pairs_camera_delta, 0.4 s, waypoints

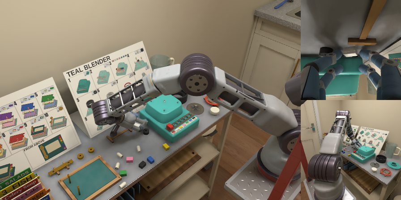R -54 96 1293, 48 19 86, -74 -44 51, 35, tips 18 -25 147, 18 26 147, -18 25 147, -18 -25 146. Base. Camera 924, 2 -77 -63

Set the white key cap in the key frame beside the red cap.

position x=+0 y=+0 z=+0 grip=-15 thumb thumb_x=+0 thumb_y=+7 thumb_z=+0 index index_x=+0 index_y=-8 index_z=+0 middle middle_x=+0 middle_y=-8 middle_z=+0 ring ring_x=+0 ring_y=+7 ring_z=+0 | base forward=+0 left=+0 turn_left=+0.0
